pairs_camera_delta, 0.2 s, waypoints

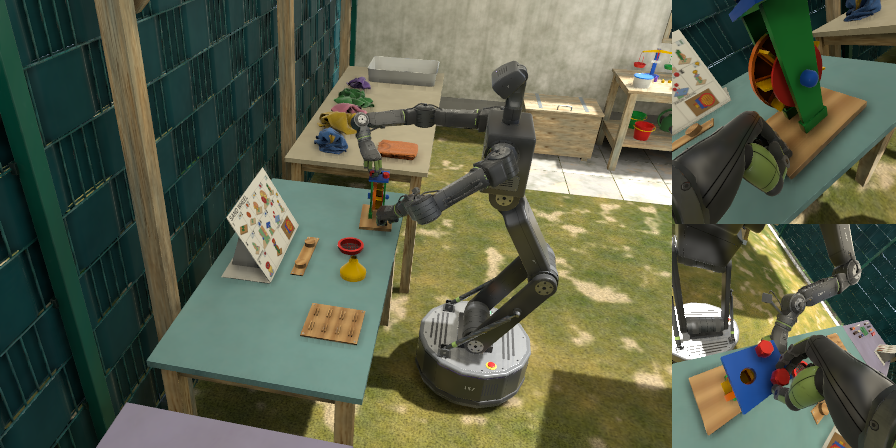R 156 -218 2402, -2 86 52, 45 47 -76, 20, tips 15 29 124, 24 65 125, 6 64 125, -10 40 64, -21 39 58. L 215 0 2429, 1 65 76, 88 35 -31, 0, tips 21 -44 80, 17 -48 125, 6 -44 75, -10 -40 66, -22 -38 60. Base. Camera 1282, 2 -85 -52

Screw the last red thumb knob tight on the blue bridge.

R: position x=-1 y=+0 z=+0 rotation rx=-0.1 ry=+4.0 rz=+2.3 grip=-15 thumb thumb_x=+1 thumb_y=+8 thumb_z=-2 index index_x=-1 index_y=-5 index_z=-1 middle middle_x=+0 middle_y=-3 middle_z=-1 ring ring_x=+0 ring_y=+0 ring_z=-3 little little_x=+1 little_y=+0 little_z=-1 | L: position x=+2 y=+13 z=+3 rotation rx=-0.9 ry=+0.2 rz=-0.8 thumb thumb_x=-1 thumb_y=+0 thumb_z=+0 index index_x=-1 index_y=-3 index_z=+1 middle middle_x=+0 middle_y=+0 middle_z=+0 ring ring_x=+0 ring_y=+0 ring_z=+1 little little_x=+0 little_y=+0 little_z=+0 | base forward=+0 left=+0 turn_left=+0.0
